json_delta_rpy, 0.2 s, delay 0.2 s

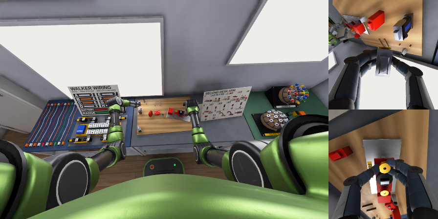R 555 -245 806, -7 2 -100, -97 23 7, 13, tips 0 -14 144, 12 15 146, -12 15 146. L 633 192 878, 25 -73 -64, 51 66 -56, 13, tips 0 15 145, 12 -15 146, -12 -15 146. Base. Camera 100 -5 1703, 49 -4 -87, -8 -100 0

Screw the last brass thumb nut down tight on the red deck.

{"right": {"position": {"x": -1.0, "y": -0.9, "z": 0.0}, "rotation": {"roll": 0.0, "pitch": 0.1, "yaw": -20.3}, "grip": 0.00}, "left": {"grip": 0.00}}
